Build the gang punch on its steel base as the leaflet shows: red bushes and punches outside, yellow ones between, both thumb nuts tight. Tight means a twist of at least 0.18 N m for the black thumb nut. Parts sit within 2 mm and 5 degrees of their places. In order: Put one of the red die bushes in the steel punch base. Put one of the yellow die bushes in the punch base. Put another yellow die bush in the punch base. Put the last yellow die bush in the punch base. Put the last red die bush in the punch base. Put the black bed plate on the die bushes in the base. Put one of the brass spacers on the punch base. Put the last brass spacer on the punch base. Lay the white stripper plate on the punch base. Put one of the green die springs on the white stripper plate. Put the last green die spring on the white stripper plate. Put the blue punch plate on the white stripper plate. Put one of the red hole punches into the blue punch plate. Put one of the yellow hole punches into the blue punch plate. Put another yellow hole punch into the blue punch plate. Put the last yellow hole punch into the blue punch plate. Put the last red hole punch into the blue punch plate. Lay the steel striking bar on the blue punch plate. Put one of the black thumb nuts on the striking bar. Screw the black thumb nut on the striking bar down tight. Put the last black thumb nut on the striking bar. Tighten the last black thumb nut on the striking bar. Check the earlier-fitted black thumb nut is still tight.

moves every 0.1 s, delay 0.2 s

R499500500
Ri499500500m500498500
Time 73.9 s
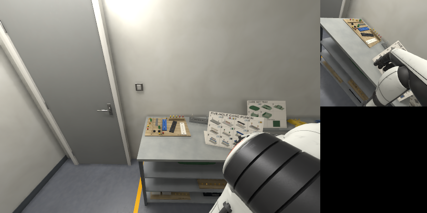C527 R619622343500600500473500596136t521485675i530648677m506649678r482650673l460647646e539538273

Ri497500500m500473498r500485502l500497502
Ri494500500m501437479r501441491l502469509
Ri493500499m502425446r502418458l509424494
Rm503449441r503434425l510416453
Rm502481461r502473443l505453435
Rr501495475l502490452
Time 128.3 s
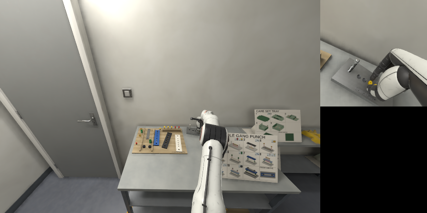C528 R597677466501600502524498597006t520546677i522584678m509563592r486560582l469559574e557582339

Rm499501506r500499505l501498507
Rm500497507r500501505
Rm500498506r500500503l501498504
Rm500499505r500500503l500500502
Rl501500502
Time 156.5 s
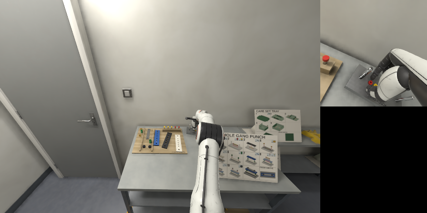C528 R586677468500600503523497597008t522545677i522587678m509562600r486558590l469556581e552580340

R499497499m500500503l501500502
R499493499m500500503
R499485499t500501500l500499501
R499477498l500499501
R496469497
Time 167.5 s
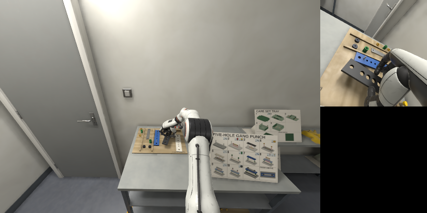C528 R518675438500600500405500531024t523535656i524597656m509563589r486560580l469559573e538572337

R509482502500505500500
R519479506500511500500
R528483509500515501500
R533486510500517501500
R532489510500517500500
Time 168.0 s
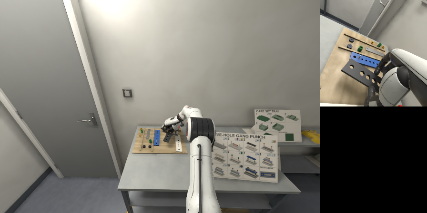C528 R524668440500600500409500542024t523535656i524597656m509563589r486560580l469559573e540570335

R532490510500517499500
R531491510501517499500
R532492510501517499500
R531493510500517500500
R532493510500517500500
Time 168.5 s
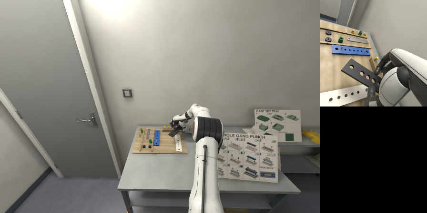C528 R542663447499600499428500570024t523535656i524597656m509563589r486560580l469559573e545568332

R532494510501517499500
R531494510501517499500
R531494510501517499500
R531495510500517499500
R531495510500517499500
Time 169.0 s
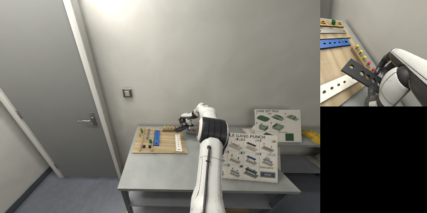C528 R559660453498600499455500589024t523535656i524597656m509563589r486560580l469559573e549568331

R531495510501517499500
R532494510501517499500
R532495510500517499500
R531496510500517498500
R531497510501517498500
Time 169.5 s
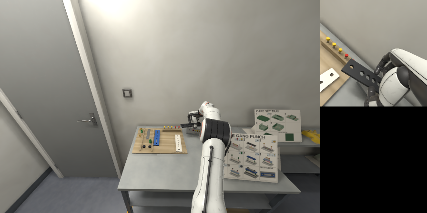C528 R577658459497600499486501599024t523535656i524597656m509563589r486560580l469559573e553570332

R530498510501517499500
R530502510500516499500
R527506509500515498500
R517511505500510498500
R506512502
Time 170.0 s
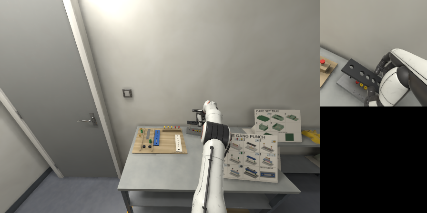C528 R594658465497600499518501598024t523535656i524597656m509563589r486560580l469559573e556577336

R500508500t503521491r500501499
R498502499501500499500
hold
hold
hold
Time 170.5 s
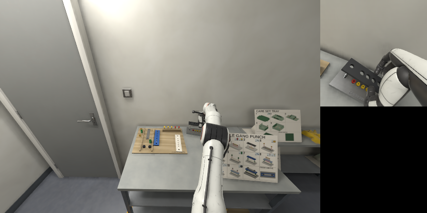C528 R597663466498600500524501597024t524535655i524597656m509563589r486561579l469559572e557580338

hold
hold
R499498498
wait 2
R499498499
hold
R499500499500499500500
R500502499500498500500
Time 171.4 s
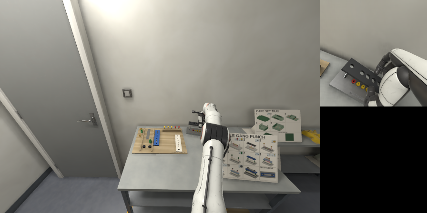C528 R597663466498600500524501597024t524535655i524597656m509563589r486561579l469559572e557580338

R500503498501498499500
R499502498
R499501499
R499501500
hold
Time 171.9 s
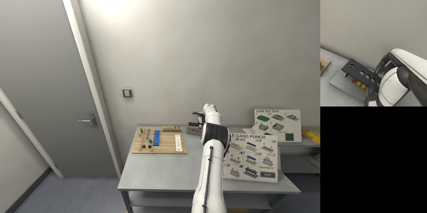C528 R597665466499600500522500598024t524535655i524597656m509563589r486561579l469559572e557580338

R498499498
R499499498
R500500498
hold
R500500499
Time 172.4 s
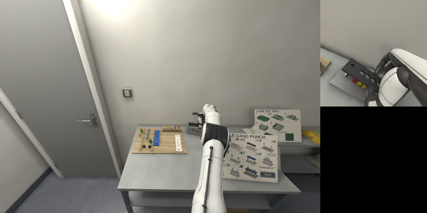C528 R597665466499600500522500598024t524535655i524597656m509563589r486561579l469559572e557580338

R500500500
R500500500
R499500499
hold
R499500498
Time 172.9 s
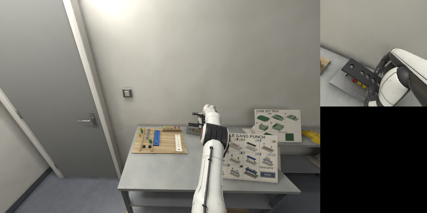C528 R597667466499600500522500598024t524535655i524597656m509563589r486561579l469559572e557581338

hold
hold
hold
R499504499500500501500
R500509499
R500513499501500501500
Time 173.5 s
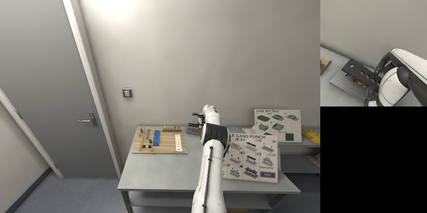C528 R597667466499600500522500598024t524535655i524597656m509563589r486561579l469559572e557580338

R499512499
R499513499
R499512499
R499512499
R500511499
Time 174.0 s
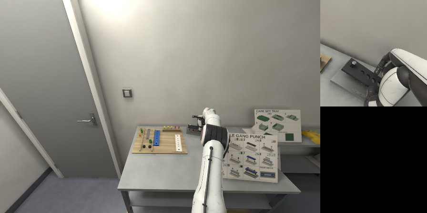C528 R597674466497600501522500598024t524535655i524597656m509563589r486561579l469559572e558583339

R500512499t501521492
R500512499
R499508499
R499503499
R499500499
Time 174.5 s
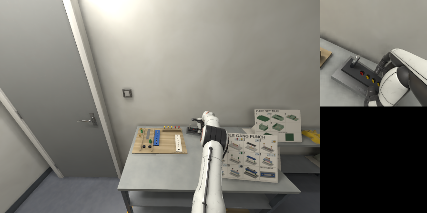C528 R597682466497600501522500598024t524535655i524597656m509563589r486561579l469559572e559586341

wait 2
R499499499t501516494i503485494
Rt500505498i501495498
Rt500499500i500501500
Rt500499500
Rt500498500i500502500
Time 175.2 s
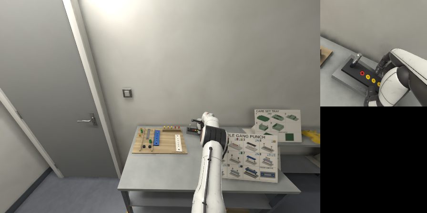C528 R597683466497600501522499598025t524534655i524597657m509563589r486561579l469559572e559586341

Rt500498500i500502500
Rt500495505i498505504m500499502r500499502l500499502
Rt497497505m500499508l500499504
Rt496499503i499503503m500499508r500497508l500498504
Rt496499501i500501501m500500509r500498506l501498508
Rt497499500i500501501m500500508
Rt498499501m500500506r500500503l500501504
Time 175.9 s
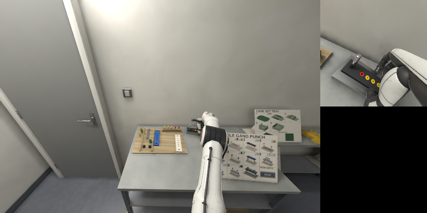C528 R597682466498600501522499598031t522530659i522604660m509562596r486559583l469558576e559586341

Rt500498501r500500503l501500502
R500502498t503502496i501498496m500500502r500499506l501499503
R500497498t503508496i501492496
R499489498t501503499i500497499r500500502l500499501
R499474499t501508499i501493499m500500496r500501497l500500497
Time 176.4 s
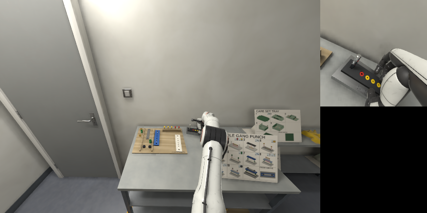C528 R597682466498600501522499598031t521531658i523603660m509562605r486557591l470556584e559586341

R498463498500499500500t501508496i501493496r500500496l501500496
R491458498500499499500t502508496i502492496m500500495r500500496l501501496
R481460497500498499500t501498500i500499501m500500503r500500503l500500502
R465473496499497498500t500498501i500499501m500500504l500500503
R453486494499496497500t500506498i501492497m500500499r500501500l501500500
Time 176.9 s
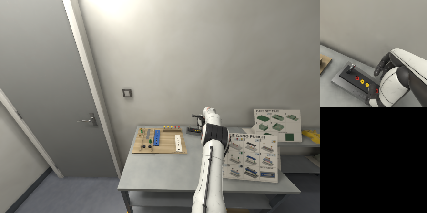C528 R596669466498600502521499598013t524543653i525591654m509562601r486557590l470556581e557580338

R446494494499495496500t500500501i500499500m500500501r500500501l501500501
R447495494499495496500i499503502m500500502
R447496494499495496500
R446497494500495497500
R446497494500495497500i500501500
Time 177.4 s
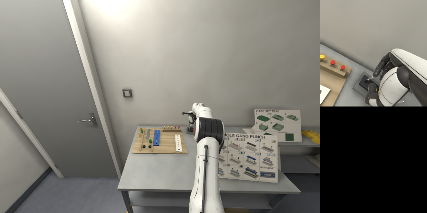C528 R572661464504600501514498599013t524542654i525590656m509562604r486557593l470556584e545568332

R447498494499495497500
R447498495499495497500
R447499494500495497500t500501500
R448499494500495497500
R448499494500495497500
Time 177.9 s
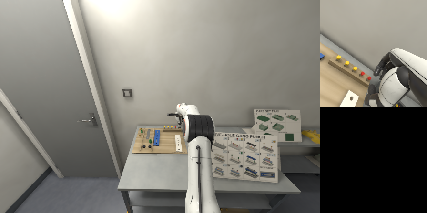C528 R543660461511599502504498600016t524540655i524592656m509562605r486557594l470556584e533562329

R448499495500495497500
R448499494499495497500
R447500494499495497500
R448500494500495497500
R447500494500495497500
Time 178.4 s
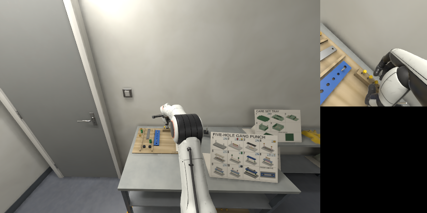C528 R514659459517598503495498600015t524541655i524592656m509562605r486557594l470556584e522561327

R448500495500495497500
R447501494500495496500
R448502494500495497500
R448502494500495497500
R448503494500495497500
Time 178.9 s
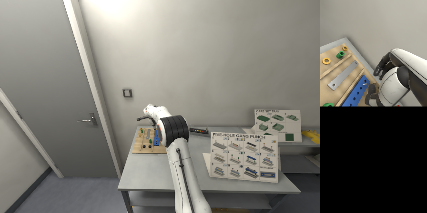C528 R485660456524597505486499599015t524541655i524592656m509562605r486557594l470556584e510564327

R447505494501495497500
R451510495501495497500
R467524496500497498500
R483536498
R495535499500499500500
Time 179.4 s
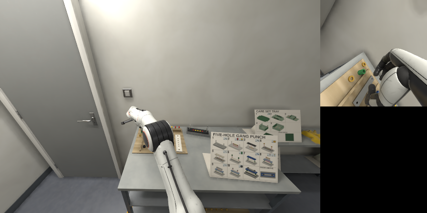C528 R457663454530595507477500597015t524541655i524592656m509562605r486557594l470556584e497572329

R500526499501499501500
R501513499
hold
hold
hold
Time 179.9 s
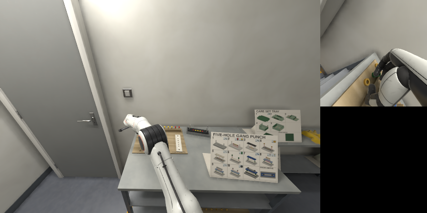C528 R452679453531595508475500597015t524541655i524592656m509562605r486557594l470556584e493578332

hold
R502499500
R503499500
R503499500
hold
hold
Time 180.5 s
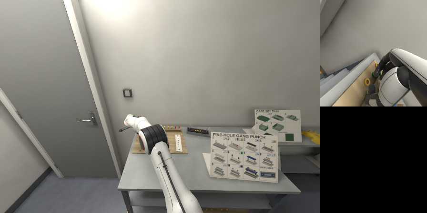C528 R452679453530595508475500597015t524541655i524592656m509562605r486557594l470556584e493578333

R501503499
R502508499
R502511499
R502510500
R501508500
R501506499
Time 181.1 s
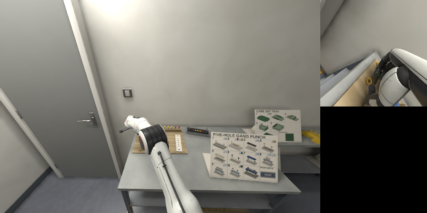C528 R453682453530595508475500597015t524541655i524592656m509562605r486557594l470556584e493579333

R501504499
R501503499
R501500497500502500500
R501499494500504501500
R501499491499507504500
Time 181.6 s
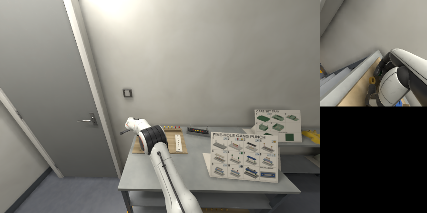C528 R453686453530595508475500597015t524541655i524592656m509562605r486557594l470556584e492581334

R501499489499509508500
R501499487499510512500
R503499486498509514500
R503499487498506516500
R503499488498502517500
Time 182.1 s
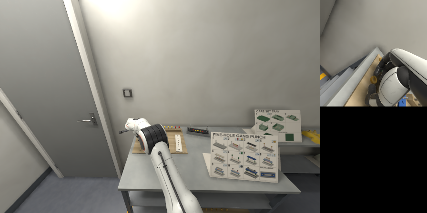C528 R452686448520598503489499599015t524541655i524593656m509562605r486557594l470556584e494577332

R503500489498500517500
R503500492498500517500
R502501496499500515500
R503501499499500512500
R502500500499500507500
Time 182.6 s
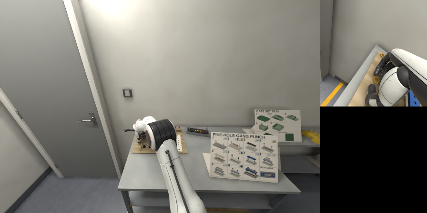C528 R451687442489599499494500600015t524541655i524593656m509562605r486557594l470556584e502569329

R501499500500500503500
hold
Rt500499500
R501500499
hold
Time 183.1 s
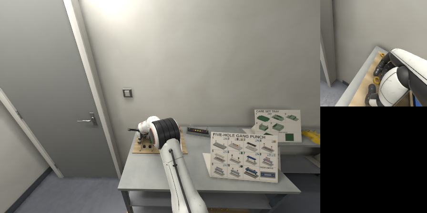C528 R451687442478598499494500600015t524541655i524593656m509562605r486557594l470556584e504568330

R503499500500502500500
R505498503500507500500
R507497504500511500500
R507498503500512500500
R505499501500509500500
hold
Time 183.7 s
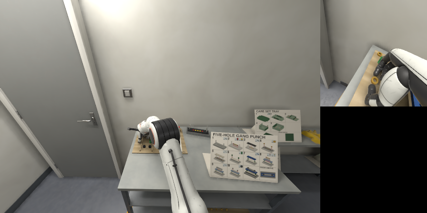C528 R453687443478597501504500600015t524540655i524593656m509562605r486557594l470556584e504568329

hold
hold
hold
Rt500503500i500497500
Rt500505500i500495500
